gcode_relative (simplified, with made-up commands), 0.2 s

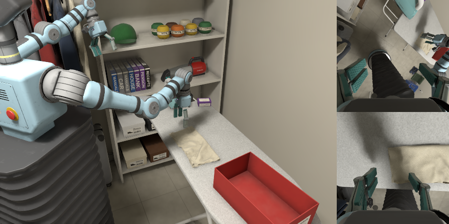R 489 -392 956, 4 6 -100, -71 -70 -7, 79. L 520 17 1235, -8 -34 -94, -12 -93 35, 120. Camera -481 -766 1624, 78 36 -52, 40 -92 -3

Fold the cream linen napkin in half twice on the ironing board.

T1 G91 G1 X1.0 Y0.3 Z-4.3 A-0.7 B0.2 C0.5 S70.4
